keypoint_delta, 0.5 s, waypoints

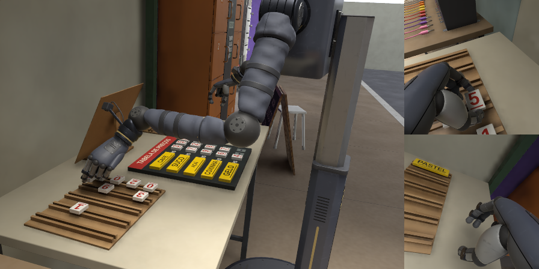R 93 365 1591, -20 97 -14, -85 -10 52, 43, tips 15 18 125, 24 75 126, 6 76 125, -10 40 66, -22 39 59. L -301 441 886, -46 88 16, 33 0 94, 20, tips 15 -22 124, 15 -71 126, 6 -44 69, -10 -40 61, -21 -40 55. Base. Camera 1344, 2 32 95, 100 -6 0

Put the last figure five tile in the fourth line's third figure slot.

R500500500504500498497499502t500500500i500499500m500500500r500500500l500500500 L569472554516500510514500544t501489497i501512498m500500495r500499496l500499497 B500500500
